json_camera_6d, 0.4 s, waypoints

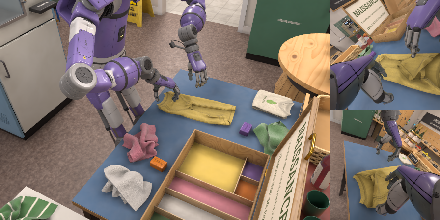R 1 -56 1308, -1 75 67, 95 -20 23, 65, tips 15 13 124, 21 104 125, 4 81 125, -12 81 122. L 139 -135 1385, 0 75 66, -47 -59 66, 48, tips 15 -16 125, 21 -78 125, 4 -79 125, -12 -78 122. Base. Camera 1699, 0 -75 -66
{"right": {"position": [0.001, -0.056, 1.308], "rotation": [-0.302, -0.637, 0.709, 0.953, -0.197, 0.229], "gripper": 0.065, "thumb": [0.015, 0.013, 0.124], "index": [0.021, 0.104, 0.125], "middle": [0.004, 0.081, 0.125], "ring": [-0.012, 0.081, 0.122]}, "left": {"position": [0.139, -0.135, 1.385], "rotation": [-0.883, 0.312, -0.351, -0.470, -0.586, 0.660], "gripper": 0.048, "thumb": [0.015, -0.016, 0.125], "index": [0.021, -0.078, 0.125], "middle": [0.004, -0.079, 0.125], "ring": [-0.012, -0.078, 0.122]}, "base": [0.000, 0.000, 0.000]}

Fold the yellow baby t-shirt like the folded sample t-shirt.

{"right": {"position": [-0.012, -0.053, 1.321], "rotation": [-0.107, -0.662, 0.742, 0.994, -0.067, 0.083], "gripper": 0.057, "thumb": [0.015, 0.017, 0.124], "index": [0.021, 0.104, 0.125], "middle": [0.004, 0.073, 0.125], "ring": [-0.012, 0.073, 0.122]}, "left": {"position": [0.064, -0.130, 1.404], "rotation": [-0.781, 0.416, -0.467, -0.625, -0.520, 0.582], "gripper": 0.036, "thumb": [0.016, -0.024, 0.124], "index": [0.021, -0.072, 0.125], "middle": [0.004, -0.074, 0.125], "ring": [-0.012, -0.073, 0.122]}, "base": [0.000, 0.000, 0.000]}
